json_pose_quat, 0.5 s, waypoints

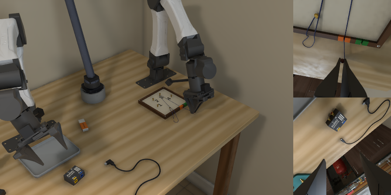R 324 -335 129, 59 19 -78, 24 89 40, 75. L 349 225 19, 36 -5 -93, 0 100 -6, 9. Camera 1001 -579 792, -62 54 -57, 66 76 0
{"right": {"position": [0.324, -0.335, 0.129], "rotation": [0.290, 0.180, 0.927, 0.158], "gripper": 0.075}, "left": {"position": [0.349, 0.225, 0.019], "rotation": [0.184, -0.006, 0.982, -0.029], "gripper": 0.009}}

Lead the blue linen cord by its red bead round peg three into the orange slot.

{"left": {"position": [0.361, 0.234, 0.019], "gripper": 0.006}}
